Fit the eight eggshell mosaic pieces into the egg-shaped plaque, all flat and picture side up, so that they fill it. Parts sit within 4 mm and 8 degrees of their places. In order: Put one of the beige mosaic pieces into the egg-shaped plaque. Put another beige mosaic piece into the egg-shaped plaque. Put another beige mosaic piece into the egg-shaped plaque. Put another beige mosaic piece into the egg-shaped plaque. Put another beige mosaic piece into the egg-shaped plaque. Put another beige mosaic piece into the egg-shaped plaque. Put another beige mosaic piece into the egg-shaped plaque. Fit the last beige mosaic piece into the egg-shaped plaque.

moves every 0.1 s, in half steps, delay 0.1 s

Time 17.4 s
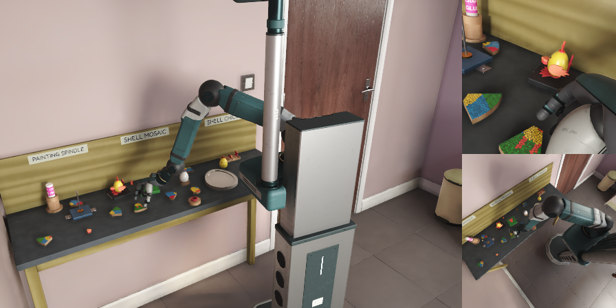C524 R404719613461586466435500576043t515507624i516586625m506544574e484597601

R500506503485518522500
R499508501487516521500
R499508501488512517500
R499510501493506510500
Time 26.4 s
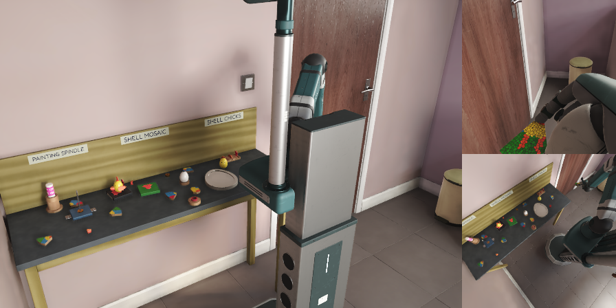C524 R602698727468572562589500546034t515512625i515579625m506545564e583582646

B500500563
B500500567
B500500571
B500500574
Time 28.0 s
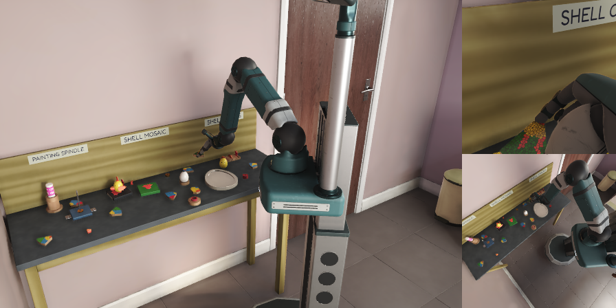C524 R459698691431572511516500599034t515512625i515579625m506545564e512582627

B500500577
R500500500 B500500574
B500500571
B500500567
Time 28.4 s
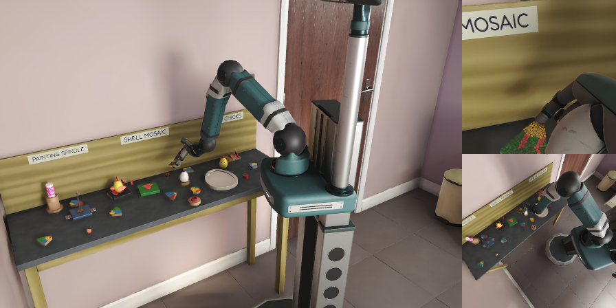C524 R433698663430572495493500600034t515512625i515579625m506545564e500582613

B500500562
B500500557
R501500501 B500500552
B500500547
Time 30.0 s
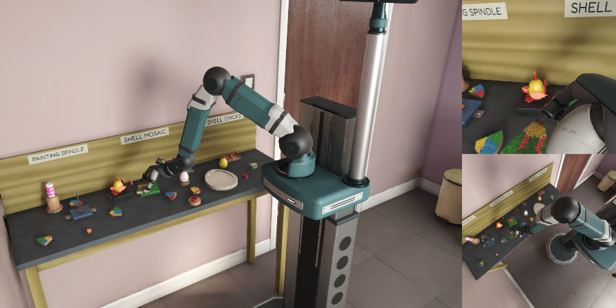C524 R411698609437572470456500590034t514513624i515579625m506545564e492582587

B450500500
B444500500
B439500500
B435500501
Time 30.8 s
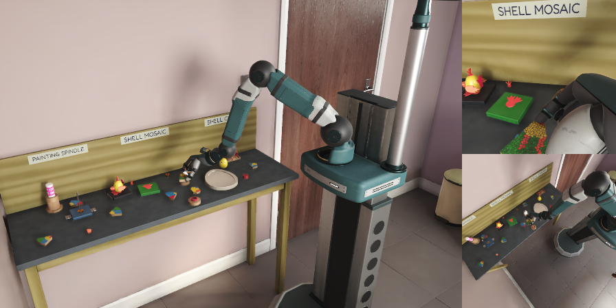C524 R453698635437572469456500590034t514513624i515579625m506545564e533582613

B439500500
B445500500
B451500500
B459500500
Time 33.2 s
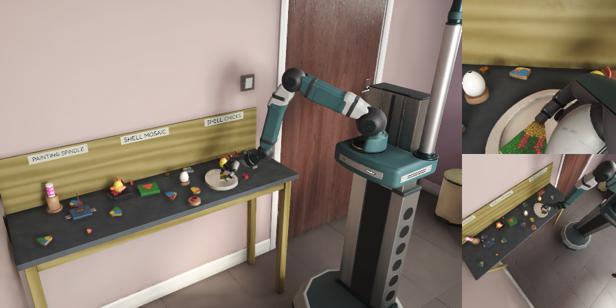C524 R493716665437573473460500592034t515513624i515579625m506545564e564596643

hold
hold
R501506501500498497500
R503514500502498493500
R503518500502498496500t499507500
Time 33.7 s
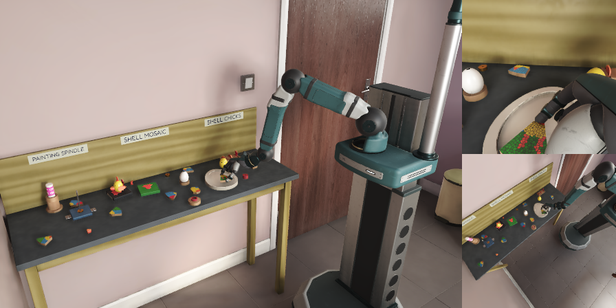C524 R493717665438574473460500592034t515513624i515579625m506545564e564597643

R500516500
R500510500
R500504500
hold
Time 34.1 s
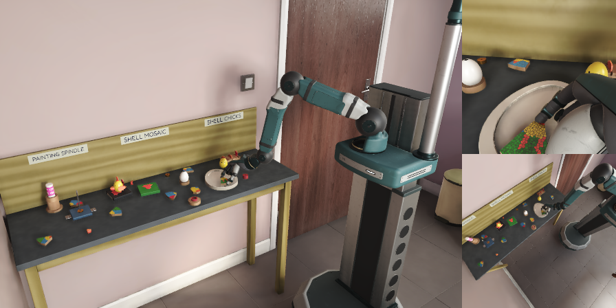C524 R494721665439575473459500591034t514512624i515579625m506545564e563599643

hold
Rt501505500i501495500
Rt500502500i500498500
Rt500499500i500501500
Rt500497500i500503500
Ri500502500
hold
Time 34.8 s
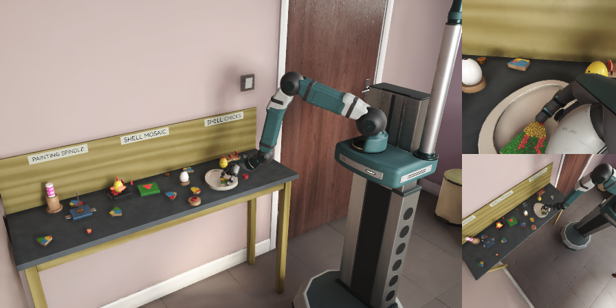C524 R494721665439575473459500591038t514510624i515581625m506545564e563599644

Rt500501500i500501500m500499502
Rm500499505
Rm500499507
Rm500500506
Rm500500504
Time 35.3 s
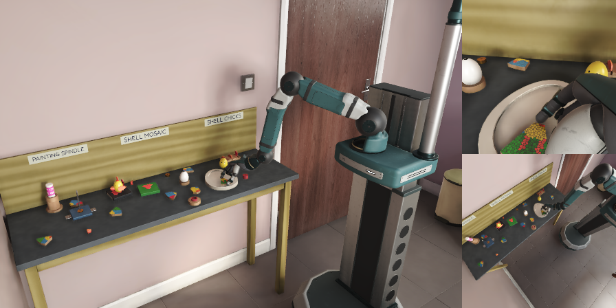C524 R494721665439575473459500591037t514511624i515582625m506543569e563599644

R500500500499500499500t501500500
R499504499492504497500m500500501
R499504499485508495500m500500501
R499502496487506495500
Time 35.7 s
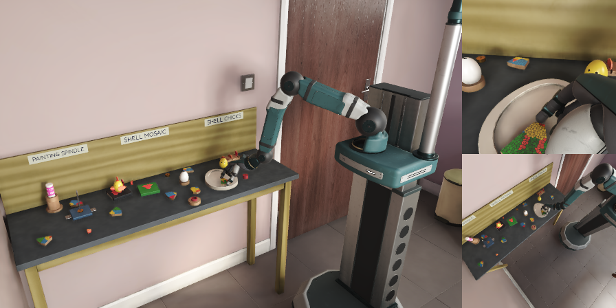C524 R494721665440575472460503592037t515511625i515582625m506543573e563599643

R500500494
R501494499
R501488501
R500482500
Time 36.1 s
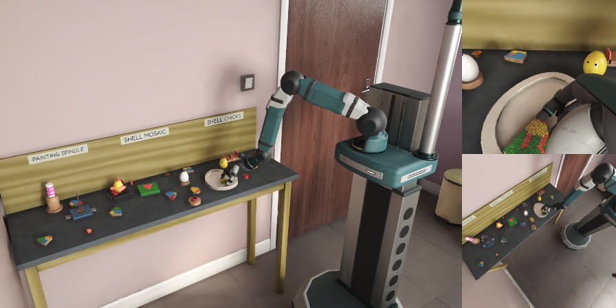C524 R494721664441575469463508593038t515511625i515583625m506543574e563598643

R500478497
R499478493
R499480487500498497500
R500486480499496496500
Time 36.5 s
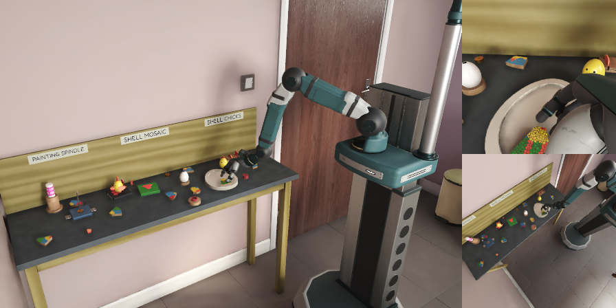C524 R494717664441574469463508592037t515511625i515583625m506543574e565594642

R499488473499494496500
R501486460499492493500
R500482450499490490500
R500482453497490491500
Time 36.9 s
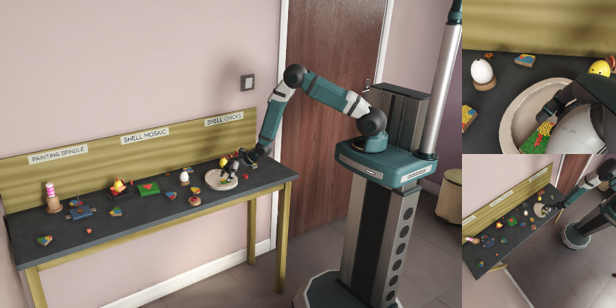C524 R494714658445577466459511591037t515511625i515583625m506543574e566590639

R498486463499492493500
R499494479
hold
hold
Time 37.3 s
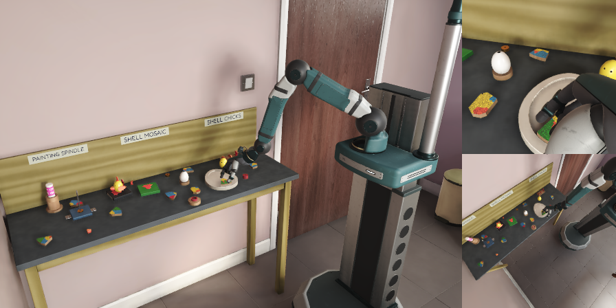C524 R494711650451579463455514588037t515511625i515583625m506543574e566586635

hold
B502500500
B507500500
B514500500
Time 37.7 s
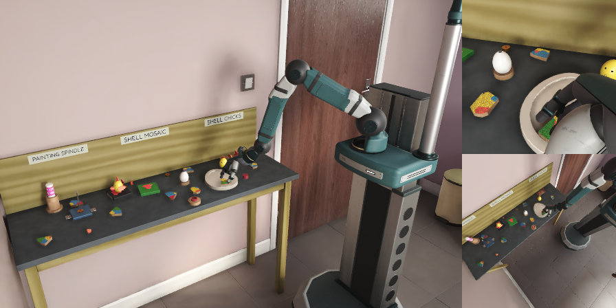C524 R494711650451579463455514588037t515511625i515583625m506543574e566586634

R499500499 B521500500
B528500500
B535500500
B542500499
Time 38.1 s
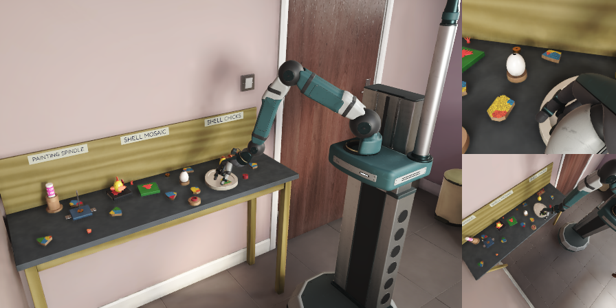C524 R486711644451579463455514588037t515511625i515583625m506543574e559586630

B548500499
B553500500
B557500500
B562500500
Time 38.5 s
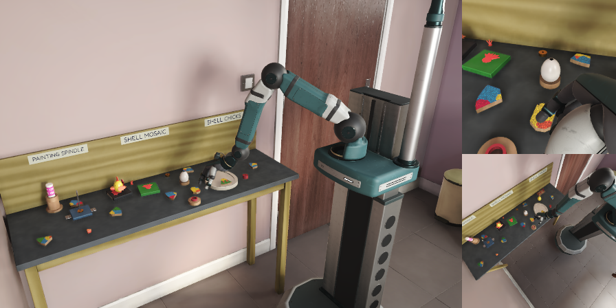C524 R467711633451579463455514588037t515511625i515583625m506543574e542586619

B566500499
B568500499
B570500499
B571500500
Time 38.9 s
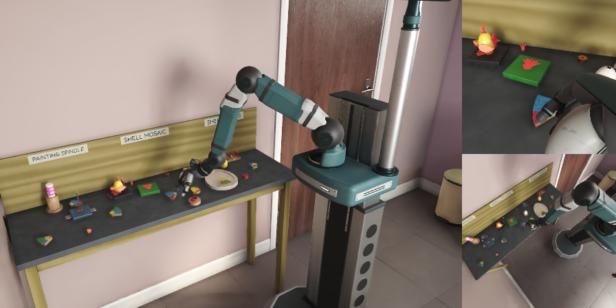C524 R443711618451579463455514588037t515511625i515583625m506543574e518586604

B572500500
B572500500
B571500499
B569500499
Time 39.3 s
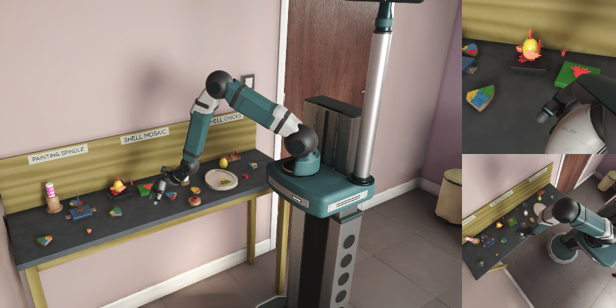C524 R417711601451579463455514588037t515511625i515583625m506543574e492586587

B567500499
B563500500
B559500500
B555500500
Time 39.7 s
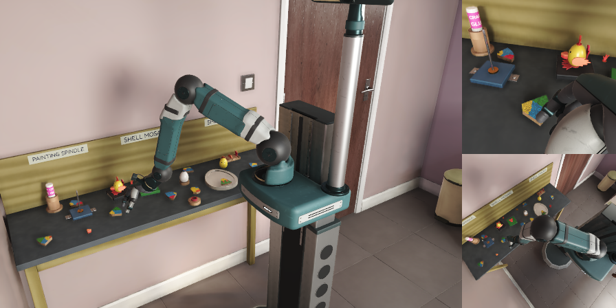C524 R392711586451579463455514588037t515511625i515583625m506543574e467586572

B550500500
B544500500
B537500499
B531500499
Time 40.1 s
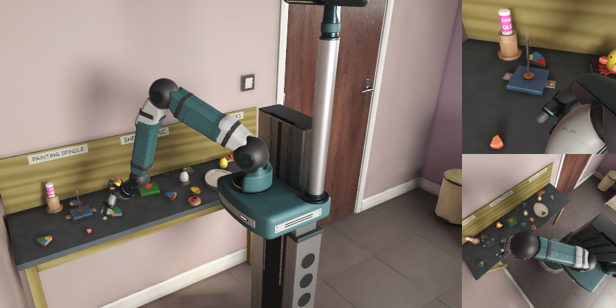C524 R375711575451579463455514588037t515511625i515583625m506543574e449586560

B524500500
B517500500
B510500500
B504500498
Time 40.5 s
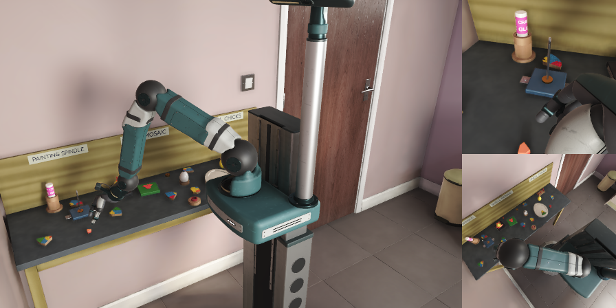C524 R367711570451579463455514588037t515511625i515583625m506543574e439586555

B500500489
B499500474
R501500501 B500500458
B500500446
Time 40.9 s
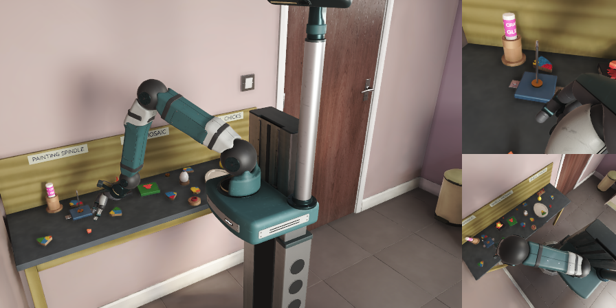C524 R369711578449579466460514591037t515511625i515583625m506543574e439586557

R499500501 B500500437
B500500431
R501500501 B500500428
B500500430
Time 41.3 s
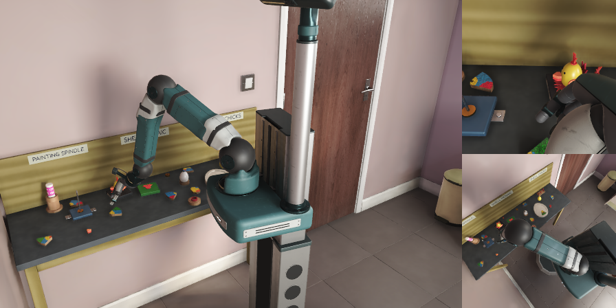C524 R379711607443579476478514597037t515511625i515583625m506543574e444586572

B500500435
B500500442
B500500453
R500500500 B500500467
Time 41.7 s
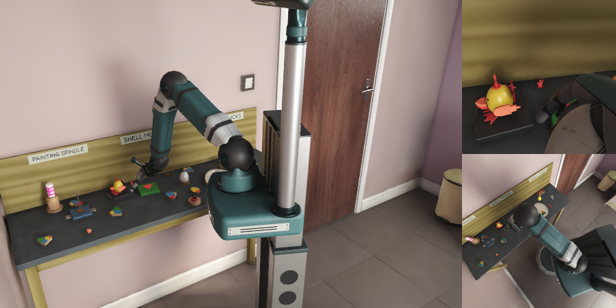C524 R395711632440579487497514599037t515511625i515583625m506543574e453586586

R499500499 B500500483
hold
R499500499
hold
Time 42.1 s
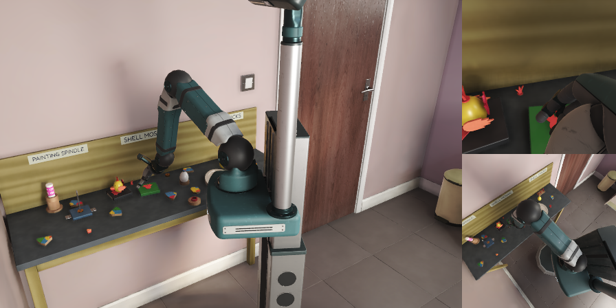C524 R399711638439579490501514599037t515511625i515583625m506543574e456586590

hold
hold
R488500476496494496500i500501500
R476500449495486491500
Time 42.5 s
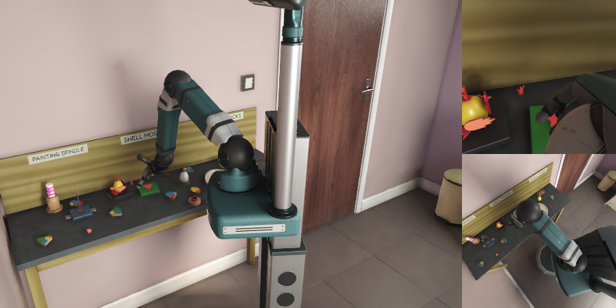C524 R399711637440579489501514599037t515511625i515583625m506543574e456586590

R465498426493480487500
R457500411489476483500
R454512408489474483500
R457524414492476483500
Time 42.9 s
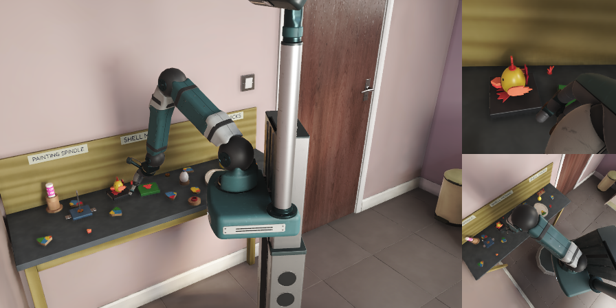C524 R392711620451584476488521597038t515511625i515583625m506543574e452582583

R467530434493480487500
R477526456496488493500
R489514477497494497500
hold
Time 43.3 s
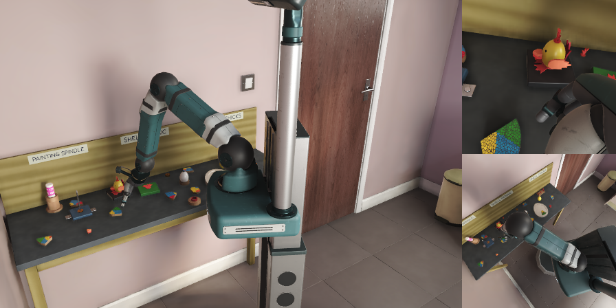C524 R387717607462586467478526594038t515511625i515583625m506543574e446585578

R499500499
R499500499500500500500
R497498500
R490490498500498500500
R482480495500496500500
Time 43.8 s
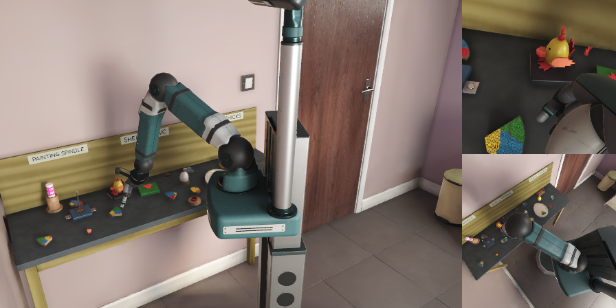C524 R386717607462586467477526594038t515511625i515583625m506543574e445585578

R475482494500496500500
R472488491500496500500
R475500491500496500500
R478508494500496500500
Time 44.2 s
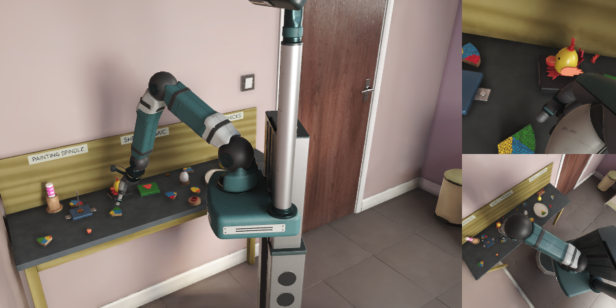C524 R382714605463587466475526593038t515511625i515583625m506543574e445584576

R482518495
R485522495500498500500
R490524496
R496526498
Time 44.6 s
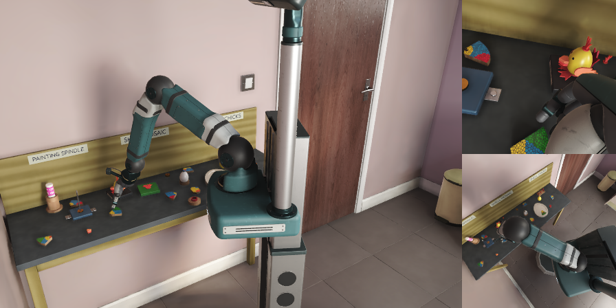C524 R377717604464587465473526593038t515511625i515583625m506543574e442587575

R500522500
R503518500
R509510497
R517504498
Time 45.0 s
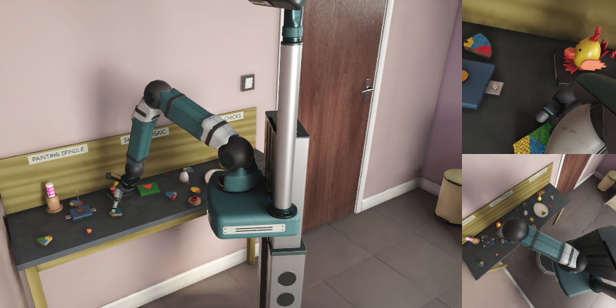C524 R377722604464587465472526592038t515511625i515583625m506543574e440591576

R524500499500502500500
R531500501500504500500
R535500497500504500500
R537500492500504500500
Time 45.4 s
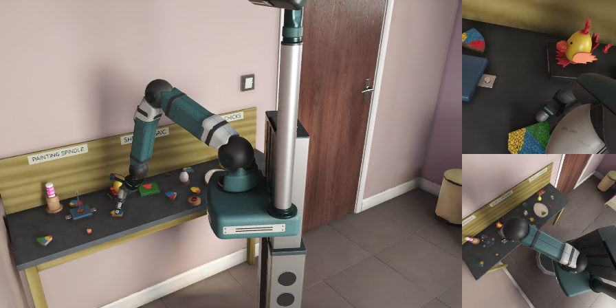C524 R382723604464587466474526593038t515511625i515583625m506543574e441590577

R536500488
R533500485
R530500479
R527500474
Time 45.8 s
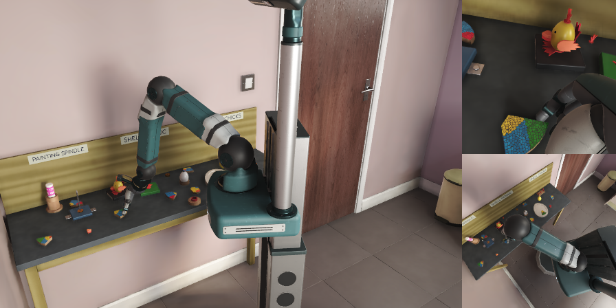C524 R390723602463587466475526593038t515511625i515583625m506543574e443588577

R525500471500498500500
R522500471
R516500468500496500500
R512500466500494500500
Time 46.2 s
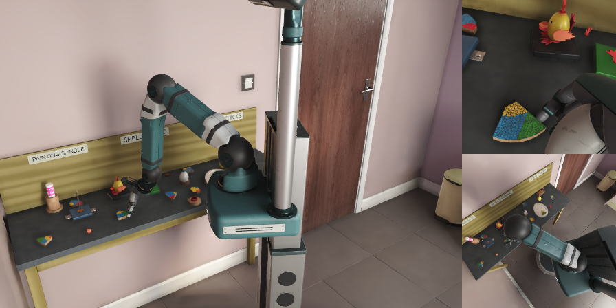C524 R396723596463586466474526593038t515511625i515583625m506543574e444586576

R508500465500494500500
R504500466500494500500
R503496477
R503490489
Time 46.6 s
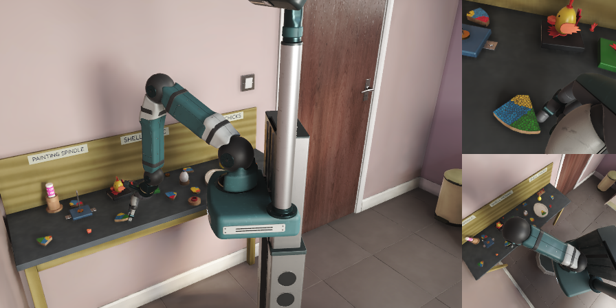C524 R398723589464586465470525592038t515511625i515583625m506543574e443585573

R503484497
R500482503
R497486506504496502500
R493490507508492503500
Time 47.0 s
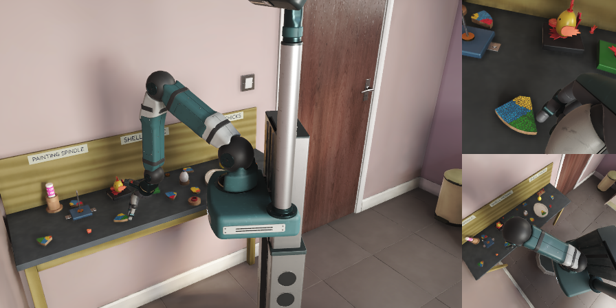C524 R398720588465586464470525592038t515511625i515583625m506543574e444582572

R489494508511488503500
R486498508515486505500
R481502510520484509500
R477502511522482512500
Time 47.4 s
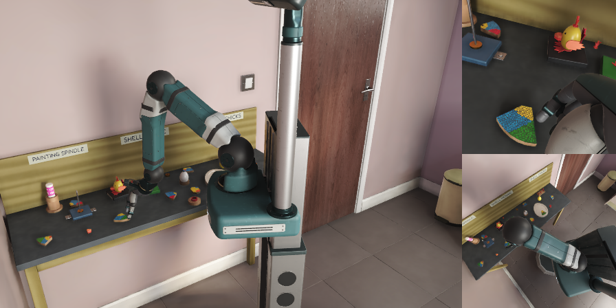C524 R396718590465588469462517591038t515511625i515583625m506543574e444582572

R481504510520486509500
R487506507514490506500
R493504504508494503500
hold
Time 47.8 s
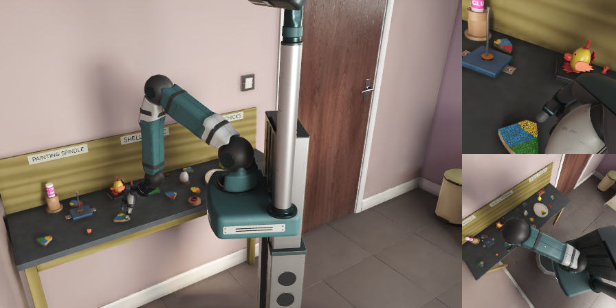C524 R392719592462590477451502587038t515511625i515583625m506543574e441586573

hold
hold
R491506503497504506500
R484510507496508510500
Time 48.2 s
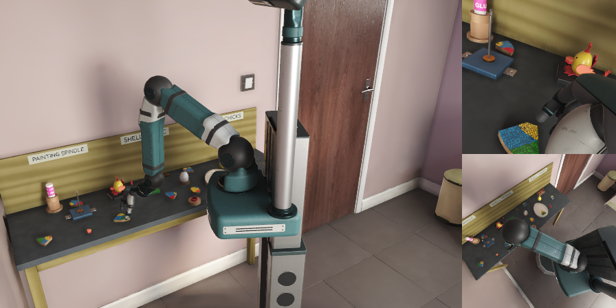C524 R392719592461589478451500587038t515511625i515583625m506543574e441587573

R487514507496506507500
R494514506
R497518503
R500520500
